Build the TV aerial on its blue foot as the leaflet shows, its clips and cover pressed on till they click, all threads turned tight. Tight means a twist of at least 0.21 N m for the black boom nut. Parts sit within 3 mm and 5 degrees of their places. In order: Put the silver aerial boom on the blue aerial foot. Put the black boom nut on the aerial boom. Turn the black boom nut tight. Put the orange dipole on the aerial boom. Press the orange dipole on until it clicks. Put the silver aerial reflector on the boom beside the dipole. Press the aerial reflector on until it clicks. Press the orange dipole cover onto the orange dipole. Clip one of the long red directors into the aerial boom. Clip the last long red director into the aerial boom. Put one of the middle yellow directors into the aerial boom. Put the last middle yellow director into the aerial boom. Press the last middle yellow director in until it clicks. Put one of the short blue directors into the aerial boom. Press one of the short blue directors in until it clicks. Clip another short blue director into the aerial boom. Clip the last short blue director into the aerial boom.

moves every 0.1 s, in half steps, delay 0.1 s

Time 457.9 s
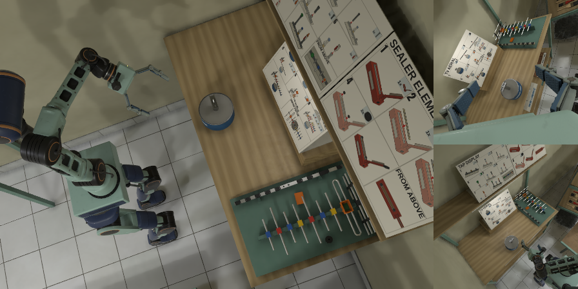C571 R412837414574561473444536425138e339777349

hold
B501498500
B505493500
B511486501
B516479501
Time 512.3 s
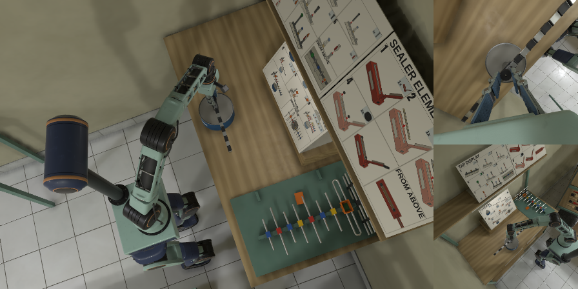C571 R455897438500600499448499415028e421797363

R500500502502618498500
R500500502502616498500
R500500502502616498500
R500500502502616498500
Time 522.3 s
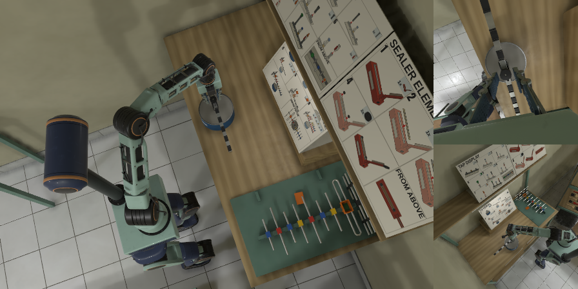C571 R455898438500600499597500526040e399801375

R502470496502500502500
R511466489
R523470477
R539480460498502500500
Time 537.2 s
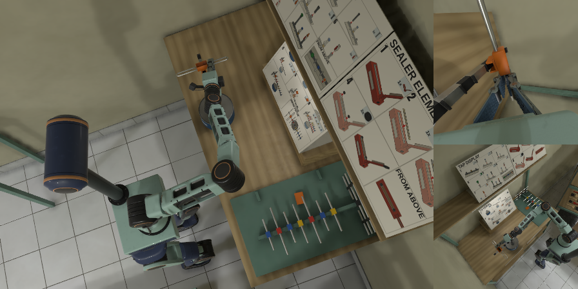C571 R453900480493544590487410543011e474838337

R502500498500500500532
R500500500
hold
hold
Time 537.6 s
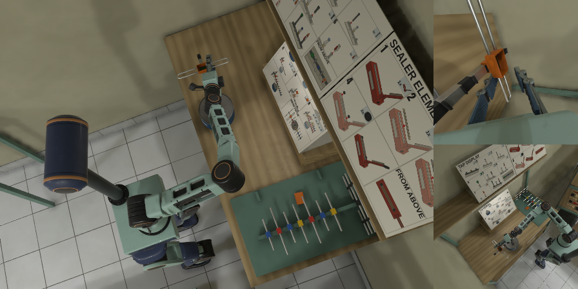C571 R453900480493544590487410543048e474838336

hold
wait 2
R502502500492500498500
R504504498486502493500
R502502500479502489500
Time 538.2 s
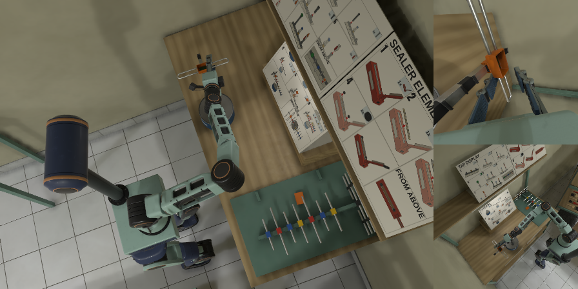C571 R454900480494547588486412546048e471831339

R504504496471504488500
R504496498473504488500
R504492498477504489500
R506492496479504489500e349422575
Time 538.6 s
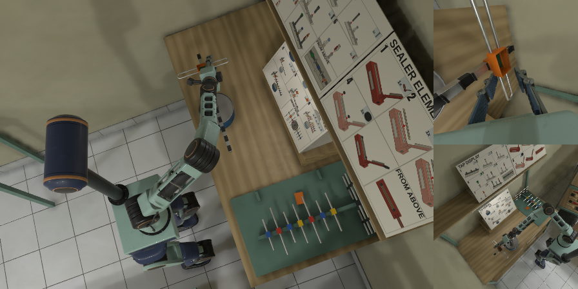C571 R454901480500562578480423561048e444805354

R502490498477504489500e362450566
R500496496475504488500
R502500494473506488500
R502500494471506486500e405502550
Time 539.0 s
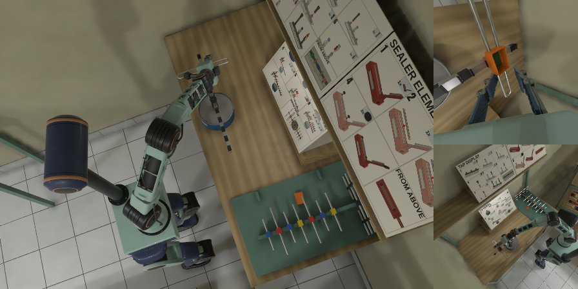C571 R455899479507574567476436573048e418798366

R500500496465504484500
R500502494463506484500
R498500496463506482500
R500498496463506482500
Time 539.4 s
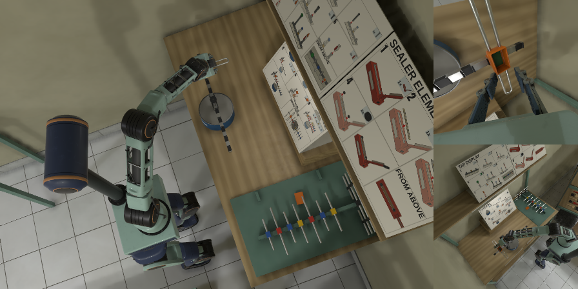C571 R455898479517587547473458587048e401802376

R500500498465504484500
R500500500465504484500
R498498500465504484500
R490498499471504486500
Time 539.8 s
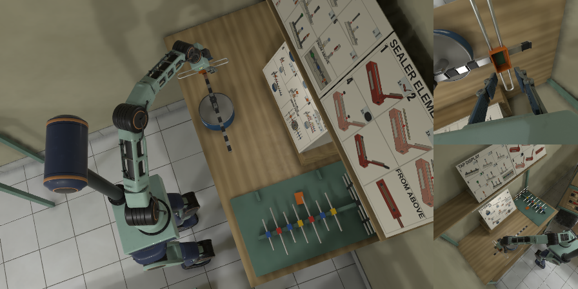C571 R454896478530593523472486595048e394813387

R482498495479504489500
R470498492488502493500
R463500490494500498500
R461500488498500500500
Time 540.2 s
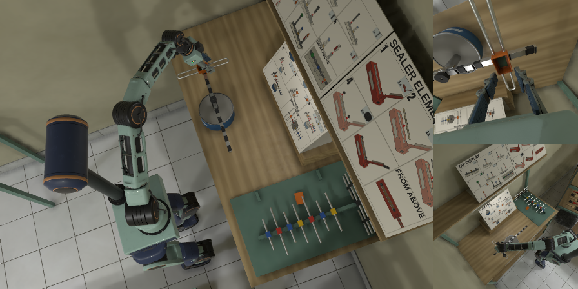C571 R449896477536593510473500596048e390817390

R467500490
R480500495
hold
hold
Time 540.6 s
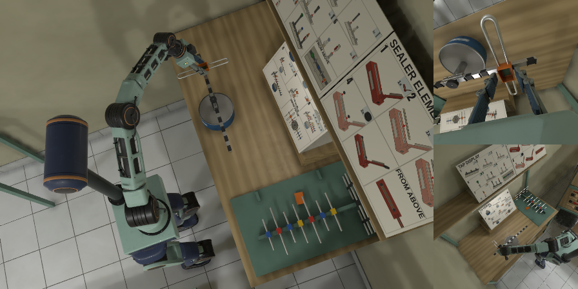C571 R443896475537593509473501596048e386815388

hold
R500502500
R502504502
R504504502
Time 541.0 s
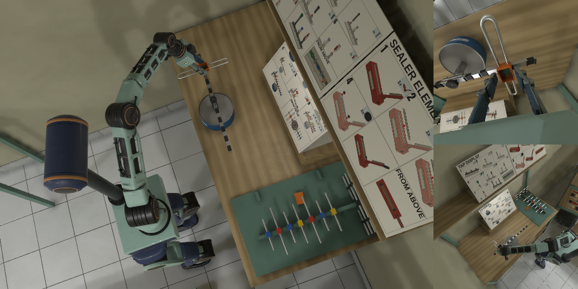C571 R443896476536593509473501596048e387815388

hold
hold
hold
R498500500500500500460
R500500500500500500460
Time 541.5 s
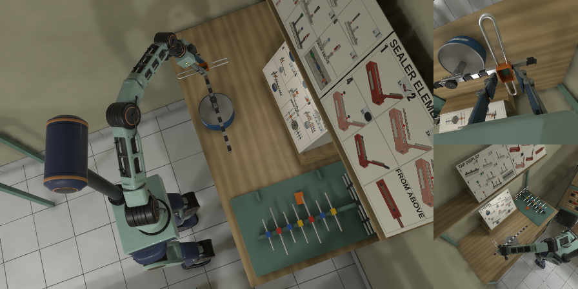C571 R444896476536593509473501596048e387815388

R500500500500500500460
R500500500500500500462
hold
hold
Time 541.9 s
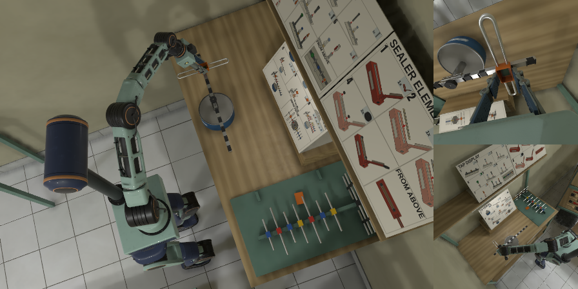C571 R444896476536593509473501596035e387815388

R500504500
R498508500
R498514500
R498520500
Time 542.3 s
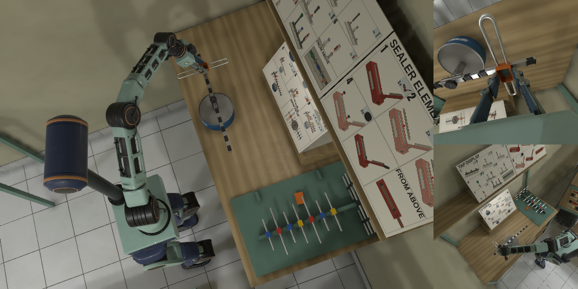C571 R444896476537593510473501596035e387815388

R498522500500500502500
hold
R498516500
R498504500
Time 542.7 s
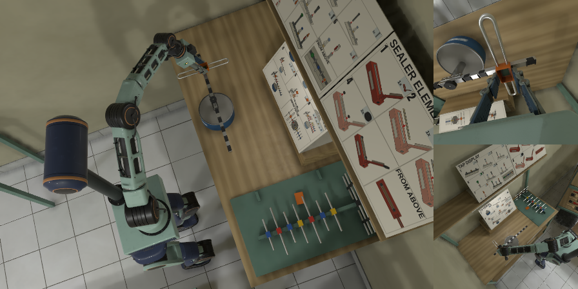C571 R444897476537592510473500596035e387815389

R498498500
R498492500
hold
hold
R498490500502500502510
